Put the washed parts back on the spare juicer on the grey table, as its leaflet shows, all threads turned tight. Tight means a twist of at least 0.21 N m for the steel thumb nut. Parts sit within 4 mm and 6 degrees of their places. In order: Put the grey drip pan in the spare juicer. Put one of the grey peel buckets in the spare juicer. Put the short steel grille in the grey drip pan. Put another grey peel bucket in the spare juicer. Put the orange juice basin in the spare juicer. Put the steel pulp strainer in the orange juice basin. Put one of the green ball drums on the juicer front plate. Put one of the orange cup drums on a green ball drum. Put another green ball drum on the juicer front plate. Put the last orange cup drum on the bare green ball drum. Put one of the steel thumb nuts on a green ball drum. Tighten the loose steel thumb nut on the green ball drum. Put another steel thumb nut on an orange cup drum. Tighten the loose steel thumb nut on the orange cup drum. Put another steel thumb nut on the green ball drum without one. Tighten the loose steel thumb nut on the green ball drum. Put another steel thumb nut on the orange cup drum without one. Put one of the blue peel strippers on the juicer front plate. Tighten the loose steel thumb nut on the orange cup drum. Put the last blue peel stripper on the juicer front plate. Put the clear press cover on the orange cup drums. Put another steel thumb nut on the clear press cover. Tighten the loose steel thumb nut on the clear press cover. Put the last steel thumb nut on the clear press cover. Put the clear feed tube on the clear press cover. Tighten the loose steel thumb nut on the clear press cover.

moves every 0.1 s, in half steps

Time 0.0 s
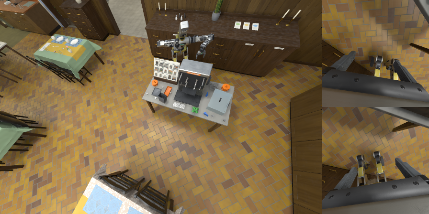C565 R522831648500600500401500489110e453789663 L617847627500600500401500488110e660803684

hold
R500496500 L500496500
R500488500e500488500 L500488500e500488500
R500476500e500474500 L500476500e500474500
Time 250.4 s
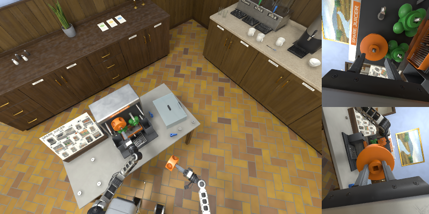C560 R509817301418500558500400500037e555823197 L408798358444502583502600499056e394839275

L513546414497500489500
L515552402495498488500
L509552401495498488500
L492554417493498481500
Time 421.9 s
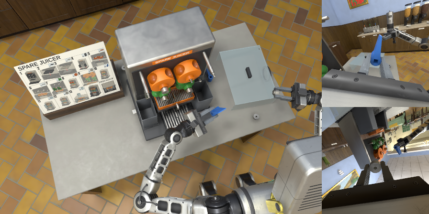C570 R629782367401501517483491402031e687813293 L556772342585507553546539420027e483787248

L480478500506500484500
hold
hold
hold
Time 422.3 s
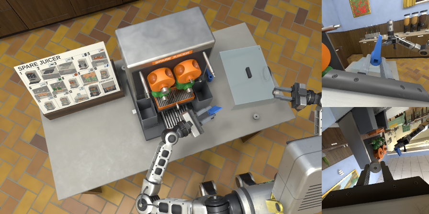C570 R629782367401501517483491402031e687813293 L554769342585500553549538421027e485790247

B500500503
B502500513
B505500528
R498500502 L498500500 B507500542
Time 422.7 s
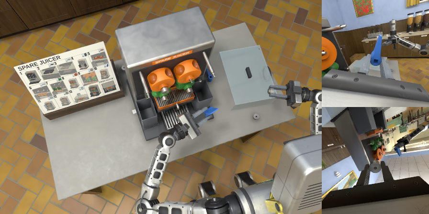C570 R621782369401501511489491401031e684813297 L548769340582500558553538424027e484790243

R496500502 B509501553
L498500498500498500500 B510501562
B511501568
B512500571
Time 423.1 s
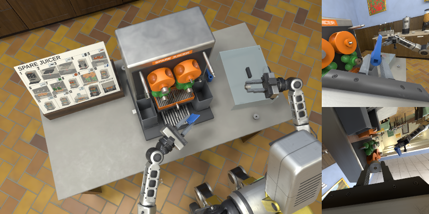C570 R594782374400501491508491401031e671813315 L528769331568500573568538437027e484790224

B512500571
R500500500 B511501567
B510501561
B509500552
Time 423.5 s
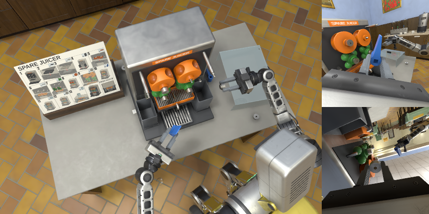C570 R565782374404501472528491404031e652813332 L509769318552500585579538452027e488790204

B507500541
L502498502 B504500528
R502498500 B502500514
R504498500 L502498502
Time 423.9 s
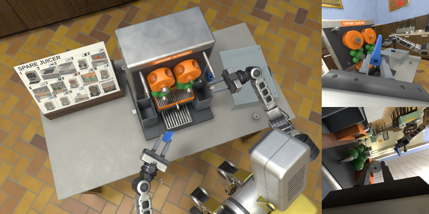C570 R556782372406501465535491407031e643813338 L504769313546500589582538457027e492790196

R504500502 L502500502
hold
hold
hold
R498498498516504506500
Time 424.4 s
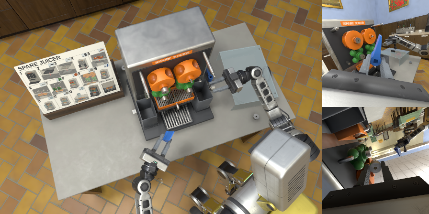C570 R556782373406501465535491407031e644813338 L504769313546500589582538457027e492790196

R494494496536510512500
R488492494558518516500
R486490492578522520500
R486486490588524520500
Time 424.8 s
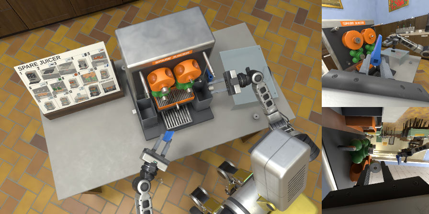C570 R554780371403502477522535409031e643816333 L504769313546500589582538457027e492790196

R486486490592526518500
R486488490594526512500
R486488490594524506500
R486486490594524502500
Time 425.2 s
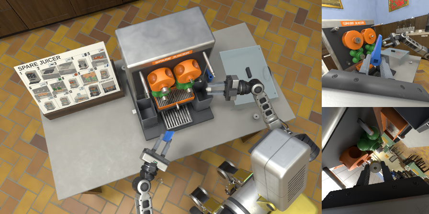C570 R551778369400501498502588453031e644820326 L504769313546500589582538457027e492790196

R486486492594526496500
R486486490594526492500e504506484
R488488490592524488500e504504488
R488486490592524482500e502502494
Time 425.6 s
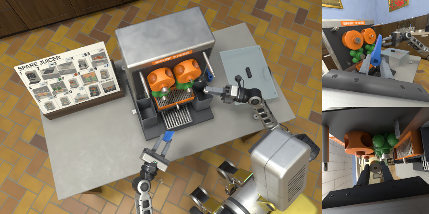C570 R548775367402501519505597522031e645821323 L504769313546500589582538457027e492790196

R488486490592526476500e500500498
R488488490590526472500
R488488492588526468500
R490486492586526464500
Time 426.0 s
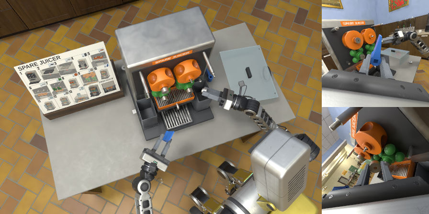C570 R545772365408501539532557575031e644821323 L504769313546500589582538457027e492790196

R490486490584526460500
R490486490582526454500
R490486492580528450500
R490486492576528446500
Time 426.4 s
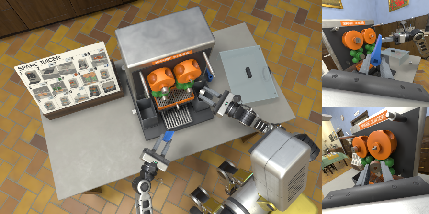C570 R543769363418501557557489582031e638820327 L504769313546500589582538457027e492790196

R490486490574526444500
R492488490570526440500
R492488490566526434500
R492486488564526430500
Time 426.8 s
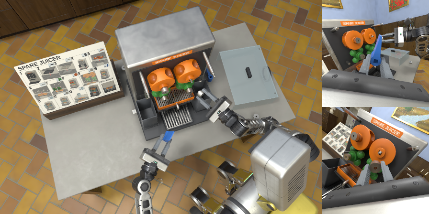C570 R541766360432501573549426547031e629815336 L504769313546500589582538457027e492790196

R492486488560526428500
R490486488556526426500
R490486488552526422500
R492488488548526420500e432466512
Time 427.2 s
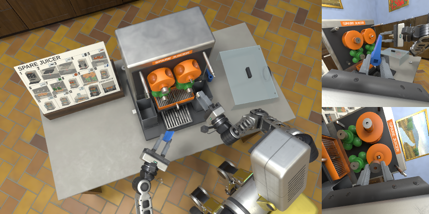C570 R539763358448501586501400502031e614807344 L504769313546500589582538457027e492790196

R492488490544526418500e434492476
R490488494536524424500e442512450
R490490502528522434500e456518444
R488494522520514456500e478512464
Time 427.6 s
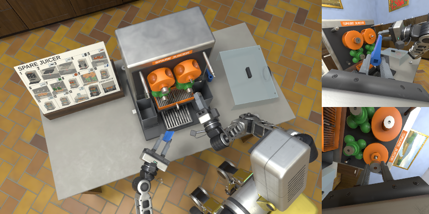C570 R537761357466501594446418481031e602807336 L504769313546500589582538457027e492790196

R484496538510506476500e496502494
R488498538
R492500528
R496500514
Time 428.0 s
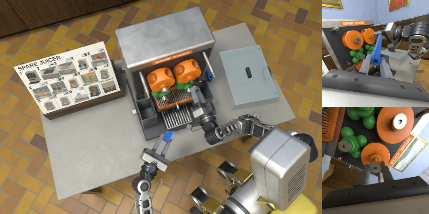C570 R534760364468500595437426479031e601807336 L504769313546500589582538457027e492790196

hold
hold
R498500500
R498500502
R496500504
